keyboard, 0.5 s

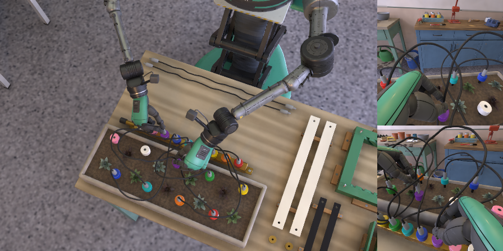R -184 1301 497, 55 80 -23, -39 0 -92, 0, tips 16 40 125, 16 55 127, 6 44 65, -10 42 58, -22 41 53. L -123 1256 372, -61 78 14, 23 1 97, 0, tips 16 -38 125, 16 -54 126, 7 -44 65, -10 -42 58, -22 -41 53. Base. Camera 1413, -6 93 36, 100 7 0

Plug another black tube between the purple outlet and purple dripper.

R> a2 f14 w2 L> d2 f22 w4 k2 j1
